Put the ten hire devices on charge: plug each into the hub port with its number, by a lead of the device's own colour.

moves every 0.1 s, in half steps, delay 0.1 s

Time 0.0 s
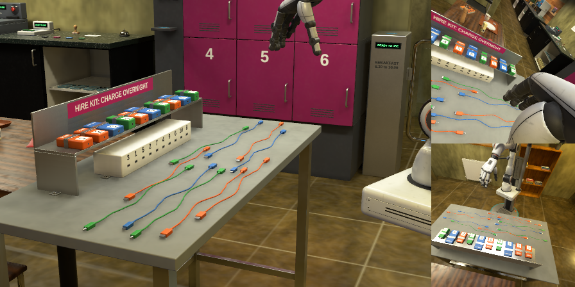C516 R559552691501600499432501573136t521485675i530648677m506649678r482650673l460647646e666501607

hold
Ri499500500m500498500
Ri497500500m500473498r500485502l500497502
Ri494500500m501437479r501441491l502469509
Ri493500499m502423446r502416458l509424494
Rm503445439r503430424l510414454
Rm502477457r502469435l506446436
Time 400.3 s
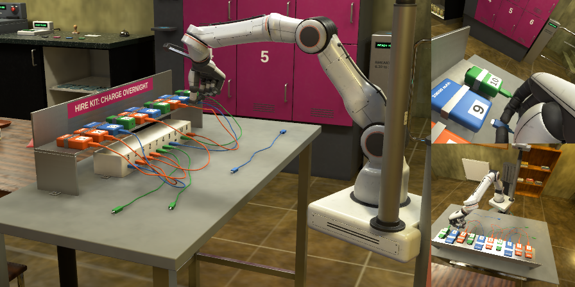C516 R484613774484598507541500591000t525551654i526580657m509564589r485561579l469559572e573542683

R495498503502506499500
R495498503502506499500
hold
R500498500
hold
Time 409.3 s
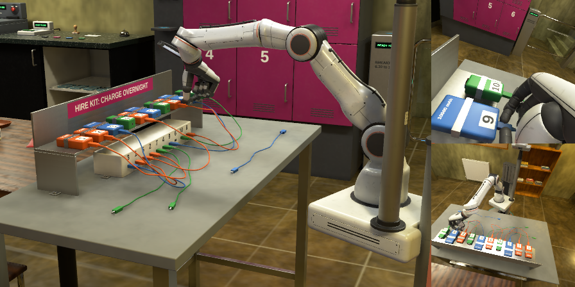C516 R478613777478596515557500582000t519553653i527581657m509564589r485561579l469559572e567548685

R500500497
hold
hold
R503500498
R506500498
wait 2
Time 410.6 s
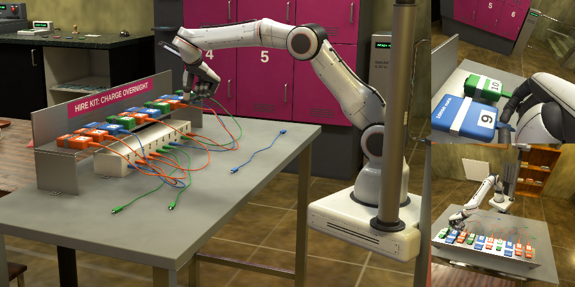C516 R479613776478596515557500582000t521553654i527580657m509564589r485561579l469559572e568547685

hold
hold
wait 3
R503498500t505524486
R500498503
R497496502
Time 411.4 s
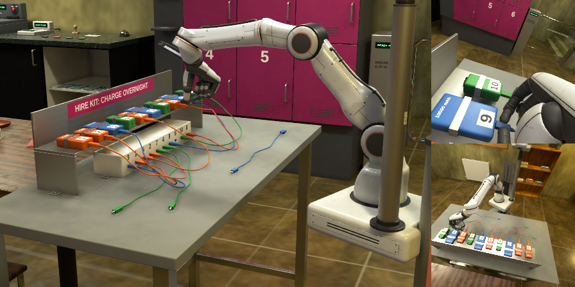C516 R479613776479597515557500582000t521553654i527580657m509564589r485561579l469559572e568547684

R495498503
R494498502
hold
hold
R497498502
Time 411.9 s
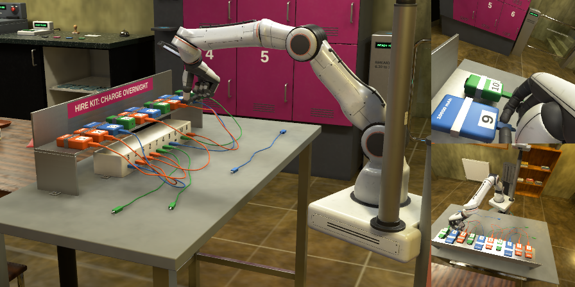C516 R478613776479597515557500582000t519553653i527581657m509564589r485561579l469559572e567548685

hold
hold
R500498500t504512495i502487493
R502498499t500499500i500499500
Ri500501500
Rt500498500i500502500
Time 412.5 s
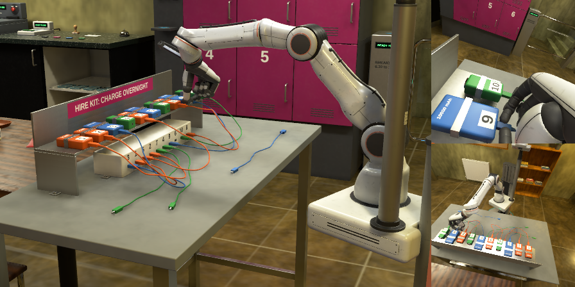C516 R478613776478596515557500582000t519552653i527581658m509564589r485561579l469559572e567547685

Rt500498500i500502500
Rt500497500i499502500
Rt500496500i499503500
Rt500498500i500503499
Rt501499500m500499503r500499502l500499502
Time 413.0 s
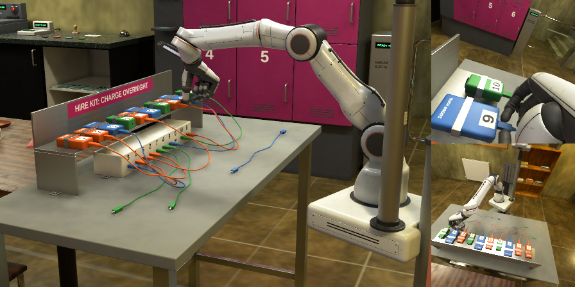C516 R478613776478596515557500582005t519548653i526585658m509564589r485561579l469559572e567547685

R504496499t503499501i499502500m500498509r500496505l501498505
R508482497499500498500t504497501i498503500m500497511r500497509l502496506
R517466496498502497500t504497501m500499510r500500507l501498507
R542456490495508493500m499500507r500499504
R572458488493518490500m500500503r500500503l501500505
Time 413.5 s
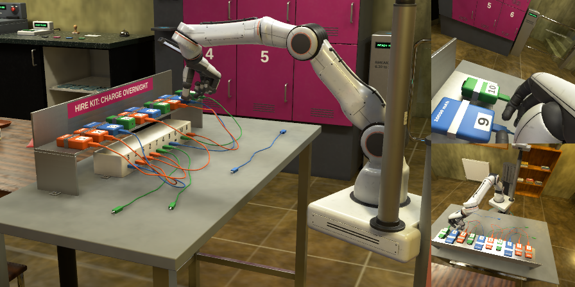C516 R480610776480597515558500582008t523546654i525589657m509561600r486558587l470556579e568547685

R601476495493536493500t501499500m500500503r500500503l501500502
R619500502494552495500r500500503l501500503
R625516507497562495500r500500503
R626520509497564495500r500499502
R627524510498566497500r500499502
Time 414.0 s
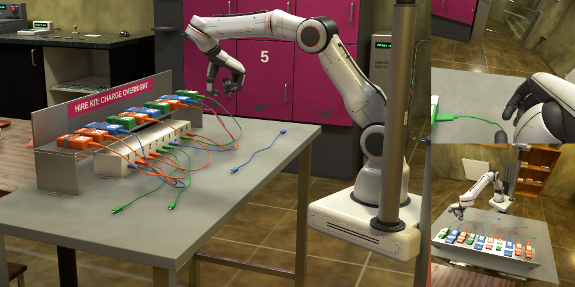C516 R509607775490598516586500551010t524544654i525590657m509561605r486558593l470556584e575542685

R625526514498568497500
R622530514498566497500
R621538512498566497500
R619550512498564497500
R610560513498558497500
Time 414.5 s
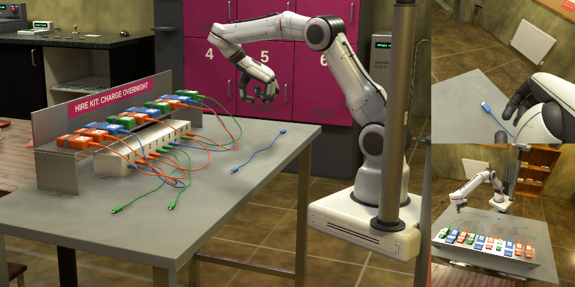C516 R542615779501598518600500493010t524544654i525590657m509561605r486557594l470556584e581541691

R590572510498548497500
R565576505499536498500
R538564502499520498500
R517544500499508498500
R506522498
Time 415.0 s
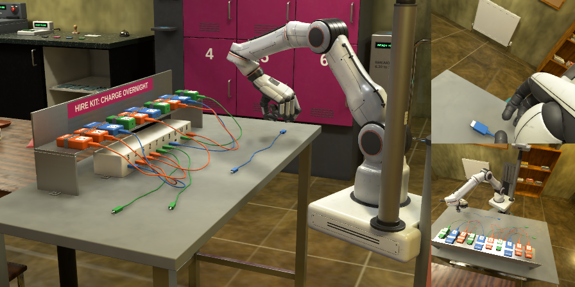C516 R560632781507598516592499461010t524544654i525590657m509561605r486557594l470556584e584544700

hold
hold
hold
R503502508
R506506515
R510512525
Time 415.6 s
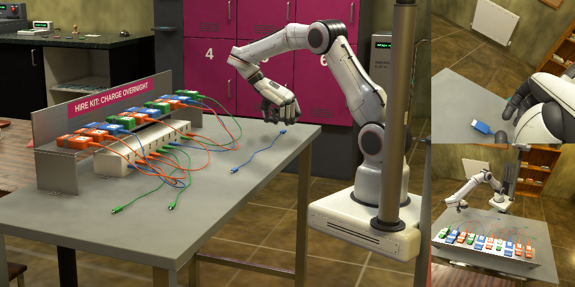C516 R561635781508598516592499460010t524544654i525590657m509561605r486557594l470556584e584545701

R511518529
R510526525
R506532513501498502500
R502528503
R502520499
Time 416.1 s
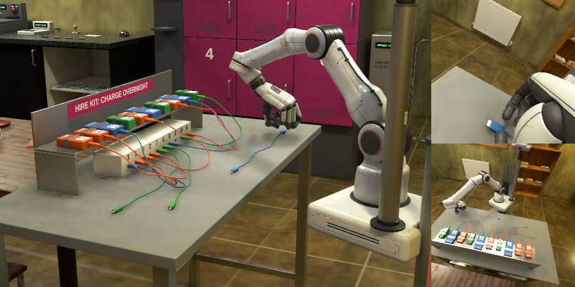C516 R563640787508599515592499460010t524544654i525590657m509561605r486557594l470556584e583549706

R502510499
hold
hold
hold
Rt500503500i501496499
Rt500505500i501494499
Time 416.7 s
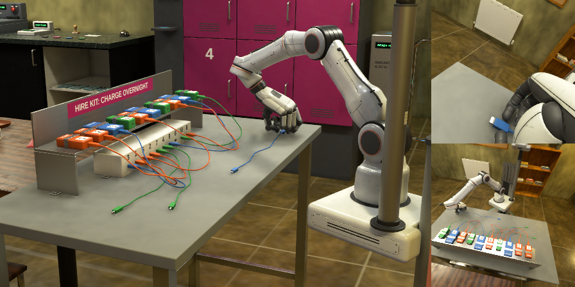C516 R563644788508598516592499461010t524544654i525590657m509561605r486557594l470556584e583550706

hold
Rt500503500i500495500
Rt500502500i500495500
Rt500502498i500496498r500500499
Rt502511494i503488493m500501497r500501496l500500497
